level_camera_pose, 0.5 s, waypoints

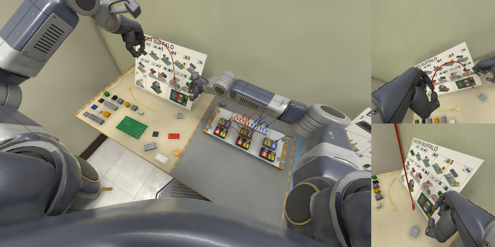R 18 513 459, -50 87 -6, -8 2 100, 12, tips 18 28 106, 17 66 108, 6 43 74, -10 40 66, -21 39 60. L -168 293 468, 6 100 1, -24 2 -97, 1, tips 19 -34 107, 19 -55 108, 7 -45 63, -10 -43 56, -22 -42 51. Base. Camera 669, 0 87 49, 100 0 0
R504628365450587494492502600012t500500500i500500500m500500500r500500500l500500500 L458573367506600501476502403001t500500500i500500500m500500500r500500500l500500500 B500500500

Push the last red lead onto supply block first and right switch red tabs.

R490632366452586484475504597013m500501499r500501500l500500499 L458574367507600501476502403000t501492496i502507496m500500501r501501500
